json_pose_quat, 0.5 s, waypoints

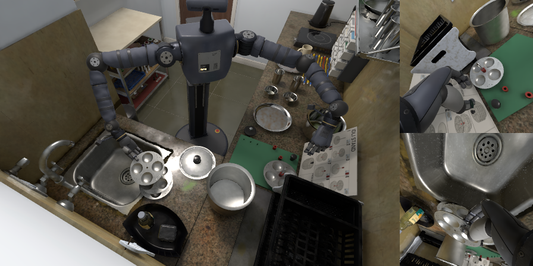R 450 -478 97, 84 54 -4, -4 -1 -100, 0, tips 17 40 123, 21 52 125, 2 49 123, -12 47 120, -27 53 108. L 658 362 194, 0 0 -100, -70 71 0, 34, tips 15 -22 125, 24 -71 125, 7 -71 125, -10 -40 66, -21 -39 60. Base. Camera 1012 -303 1028, -56 16 -81, 26 96 1
{"right": {"position": [0.450, -0.478, 0.097], "rotation": [0.610, -0.630, 0.349, -0.332], "gripper": 0.000, "thumb": [0.017, 0.040, 0.123], "index": [0.021, 0.052, 0.125], "middle": [0.002, 0.049, 0.123], "ring": [-0.012, 0.047, 0.120], "little": [-0.027, 0.053, 0.108]}, "left": {"position": [0.658, 0.362, 0.194], "rotation": [0.001, 0.379, -0.925, 0.001], "gripper": 0.034, "thumb": [0.015, -0.022, 0.125], "index": [0.024, -0.071, 0.125], "middle": [0.007, -0.071, 0.125], "ring": [-0.010, -0.040, 0.066], "little": [-0.021, -0.039, 0.060]}, "base": [0.000, 0.000, 0.000]}

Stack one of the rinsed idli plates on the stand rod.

{"right": {"position": [0.451, -0.475, 0.104], "rotation": [0.618, -0.622, 0.340, -0.340], "thumb": [0.020, 0.078, 0.100], "index": [0.019, 0.030, 0.113], "middle": [0.005, 0.041, 0.117], "ring": [-0.012, 0.046, 0.120], "little": [-0.027, 0.052, 0.108]}}
